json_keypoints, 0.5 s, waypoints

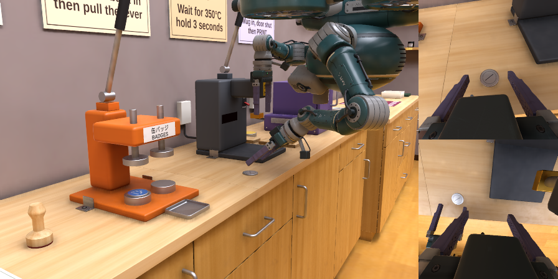R 292 44 197, 0 0 -100, 0 -100 0, 80. L 246 176 54, 77 -4 -64, -5 -100 0, 80. Camera -298 1268 359, 55 -82 -19, -83 -55 -2
{"right": {"points": [291.7, 44.2, 317.3, 291.7, 94.2, 197.3, 291.7, -5.8, 197.3]}, "left": {"points": [154.0, 180.4, 130.6, 243.3, 126.2, 53.3, 248.3, 226.0, 53.7]}}

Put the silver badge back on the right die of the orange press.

{"left": {"points": [174.8, 178.3, 91.8, 264.4, 131.0, 14.5, 268.8, 216.8, 14.8]}}
